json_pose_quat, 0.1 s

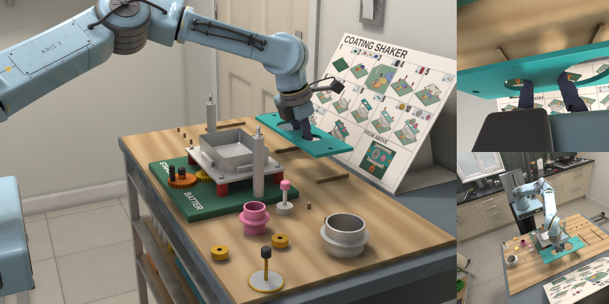R 785 34 961, 31 0 -95, 0 100 0, 34. Camera 200 -891 1367, 36 85 -38, 92 -40 -2
{"arm": {"position": [0.785, 0.034, 0.961], "rotation": [0.154, 0.001, 0.988, -0.001], "gripper": 0.034}}

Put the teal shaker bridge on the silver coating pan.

{"arm": {"position": [0.754, 0.033, 1.003], "rotation": [0.153, 0.001, 0.988, -0.001], "gripper": 0.000}}
